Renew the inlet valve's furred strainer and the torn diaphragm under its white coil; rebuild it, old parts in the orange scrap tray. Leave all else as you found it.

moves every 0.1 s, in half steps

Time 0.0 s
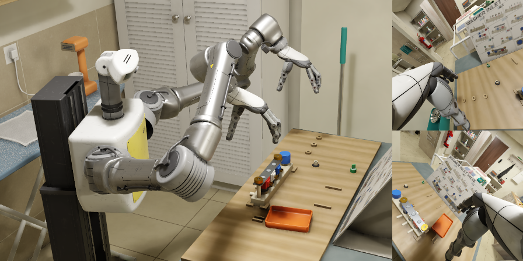C525 R527673608500600500599500484104t509490633i525612635m507613635r489613631e483661537 L574683714500600500401500516104t509510633i525388635m506387635r489387631e523694776

R498498500 L498498500
Li499500500m500502500
Li497500500m499521498r500511501
Li494500500m499547484r499545493
Li493500500m500557458r499563468
Lm501540454r500552443
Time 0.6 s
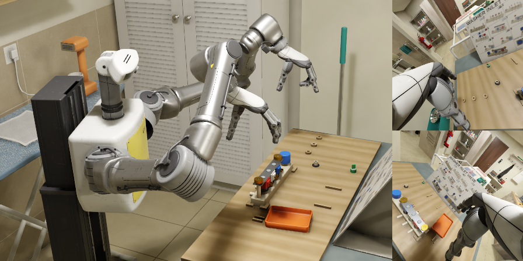C525 R527673608500600500599500484104t509490633i525612635m507613635r489613631e483661537 L574683714500600500401500516078t509510633i518388634m505445605r488445610e523693776

Lm501516468r500523451
Lr501504474
Lm500501493
Lr501500498
Ri499500500m500498500
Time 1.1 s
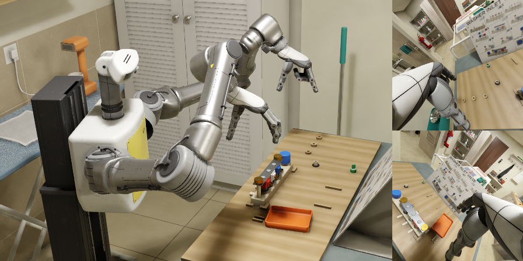C525 R527673608500600500599500484104t509490633i525612635m507613635r489613631e483661537 L574683714500600500401500516073t509510633i517389635m506453581r489457572e523694776

Ri497500500m499479498r500489501
Ri494500500m498453484r499455493
Ri493500499m500442458r499437468
Rm501460454r500448443
Rm502484468r500477450
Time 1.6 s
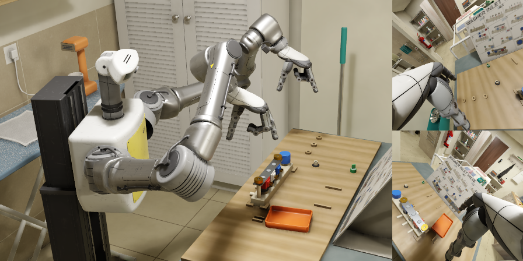C525 R527673608500600500599500484074t509490633i517612634m506548591r488543586e483661537 L574683714500600500401500516073t509510633i517389635m506453580r489457572e523694776

Rr501496478
Rm500499493r501500494
Rr501501497
Rm500500497
hold
hold
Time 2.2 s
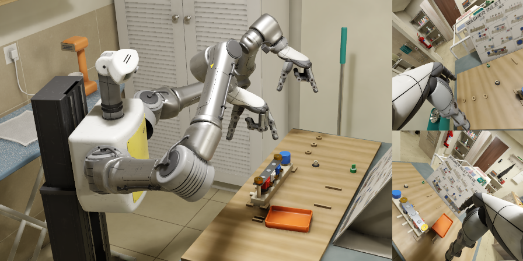C525 R527673608500600500599500484073t509490633i517612634m507547580r489544571e483661537 L574683714500600500401500516073t509510633i517389635m506453580r489457572e523694776

B498505495
B495516484
R496498502 B491530469
B488543456
B485553446
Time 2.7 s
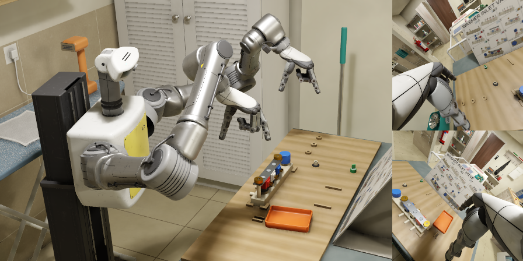C525 R521673610500600500597500476073t509490633i517612634m507547580r489544571e471661544 L576682711500600500403500524073t509510633i517389635m506453580r489457572e530693778

B484560440
B484561438
B485557442
B487550449
B489539460
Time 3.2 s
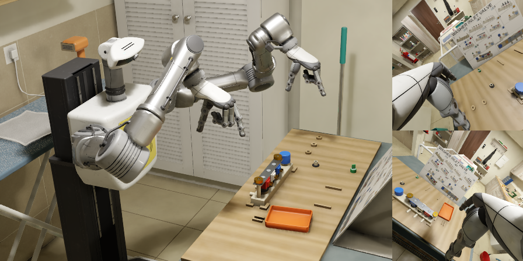C525 R506673620500600500590500457073t509490633i517612634m507547580r489544571e443661564 L580683708500600500410500543073t509510633i517389635m506453580r489457572e549694782

B493525474
B496511488
hold
hold
hold
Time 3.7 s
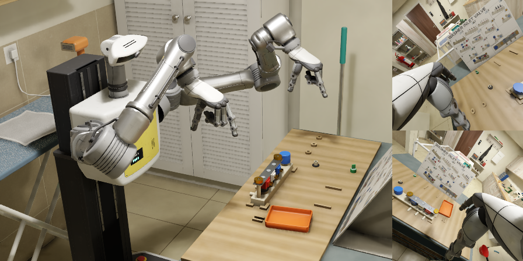C525 R502674621500600500588500452073t509490633i517612634m507547580r489544571e437661569 L581683706500600500412500548073t509510633i517389635m506453580r489457572e553693782

hold
R497498503
hold
L497498497
hold
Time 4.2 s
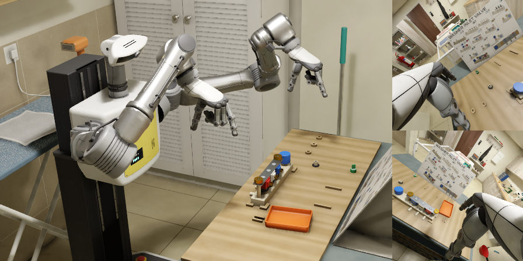C525 R502673622500600500588500453073t509490633i517612634m507547580r489544571e437661569 L581683706500600500412500548073t509510633i517389635m506453580r489457572e553694782

hold
R498498501
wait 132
R499500503502500499500
R501504506508502499500
R501508513514506498500e498508496
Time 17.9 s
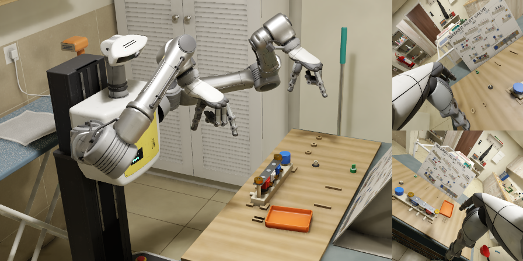C525 R502674623500600502588501452073t509490633i517612634m507547580r489544571e437661569 L581683706500600500412500548073t509510633i517389635m506453580r489457572e553693782

R504512518521508497500e493508494
R506514524529510496500e492512492
R507518530535514496500e492518491
R506520534544518496500e487518490
R507520541552522499500e486522489
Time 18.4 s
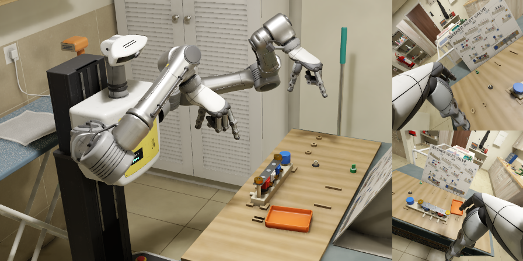C525 R505678630505596528582512444073t509490633i517612634m507547580r489544571e435664567 L581683706500600500412500548073t509510633i517389635m506453580r489457572e553694782

R507514545560528502500e485524487
R507512547568532505500e483530486
R508506549576538510500e480532485
R507500547583544516500e478534484
R509492546591548524500e475534483
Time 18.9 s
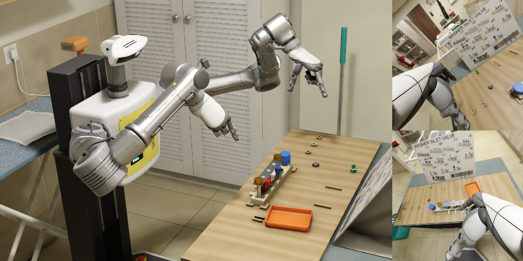C525 R508679644516563576561554442074t509490633i517612634m507547580r489544571e430670564 L581683706500600500412500548073t509510633i517389635m506453580r489457572e553693782

R512480543601552530500e471534484
R518466540611554539500e474538485
R524452535620554546500e478544485
R529436527626548550500e484544488
R534422518628540549500e494544492
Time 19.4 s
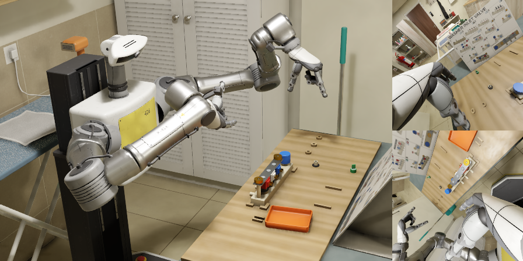C525 R515667655549488586515599505074t509490633i517612634m507547580r489544571e424678561 L581683706500600500412500548073t509510633i517389635m506453580r489457572e553693782

R541416504623532542500e506550493
R548418490616528536500e518554496
R557430471611528534500e523554499
R568452455605532535500e530556500
R576486439596536541500
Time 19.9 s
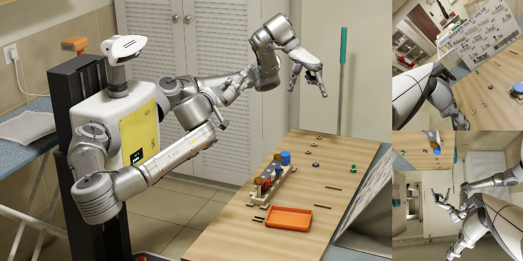C525 R528647650577448538499558582074t509490633i517612634m507547580r489544571e428688560 L581683706500600500412500548073t509510633i517389635m506453580r489457572e553693782

R579524431586540547500e538560507
R577562427579542555500e536556508
R569596428572544565500e533552510
R553618431571544572500e528540510
R534628437569542579500e526526510
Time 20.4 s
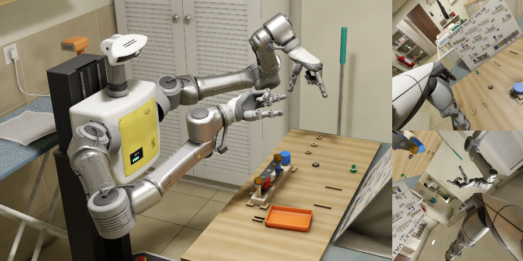C525 R549662629597488478521494597074t509490633i517612634m507547580r489544571e435699562 L581683706500600500412500548073t509510633i517389635m506453580r489457572e553693782

R515624443570544581500e524510509
R494606452571546578500e520492506
R476584460571546572500e512480503
R464556468569548564500
R456530475564548557500
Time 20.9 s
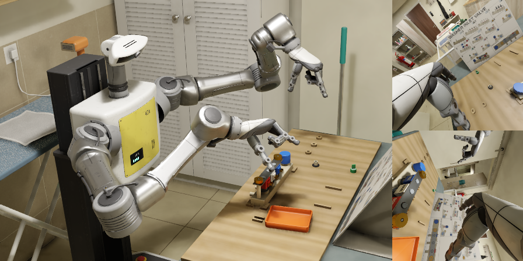C525 R547694615560572465572469562074t509490633i517612634m507547580r489544571e438698563 L581682706500600500412500548073t509510633i517389635m506453580r489457572e553693782

R453520483557546551500
R454506490550544544500
R456500495543540538500 L498498501
R460496498536536532500
R462494499529530527500
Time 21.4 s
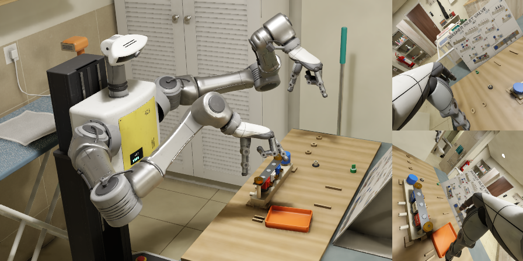C525 R535698613518598488597484518074t509490633i517612634m507547580r489544571e438690563 L581683706500600500412500548073t509510633i517389635m506453580r489457572e553693782

R468492501520524522500
R475494502516518517500
R483494501510514513500
R489494500505508507500
hold
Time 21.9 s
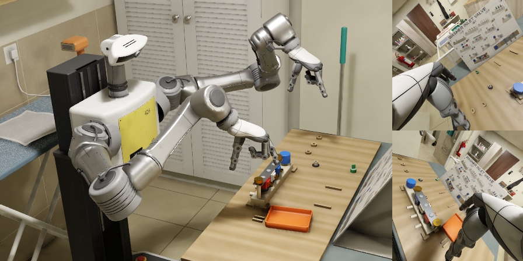C525 R529697613504600500600496501074t509490633i517612634m507547580r489544571e438687563 L581683706500600500412500548073t509510633i517389635m506453580r489457572e553693782

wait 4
R496498500
hold
hold
hold
R498498501
hold
Rt500503501i499495502 Lt500497501i499501501
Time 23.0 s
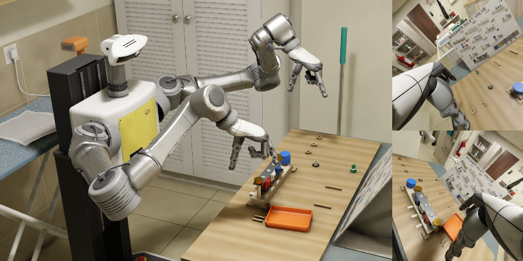C525 R528697613504600500600496501073t509490633i517612634m507547580r489544571e438686563 L581683706500600500412500548073t509510633i517389635m506453580r489457572e553693782

R504504509t501506501i500490502 L493504494500504500500t501494501i499505501
R511510519t501506500i500491501 L487510486500508500500t502491501i500508501e499500503
R523522532t501504500 L484516479500520500500t502490500i500509500e495492518
R529532542t501503500i500497500 L482516475499536498500t501491500i500510500e489482531
R526532539t501505500i500495500 L480516474499550498500t502491500i500510500e485476541
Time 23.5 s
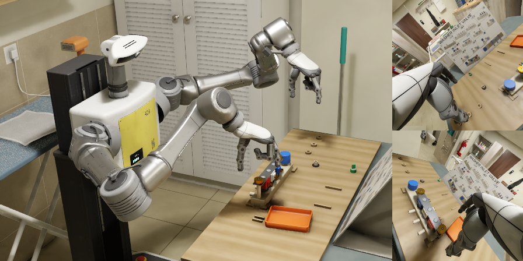C525 R534702620504600500600496501060t510498634i516601636m507547580r489544571e444689566 L578686701500600501423500563052t511496634i516403636m506453580r489457572e552692785

R516526528500500500500 L480516474497556499500t502491500i500510500e489486529
R506516515t501504500i500496500 L478514475497560499500t502490500i500510500e497510512
Rt501505500i500496500 L479514472498562501500t502490500i500504500e506528489
Rt501505500i500496500 L481512471496562502500t500498500i500504500
Rt501505500i500496500 L481516471496562502500t500498500i500503500
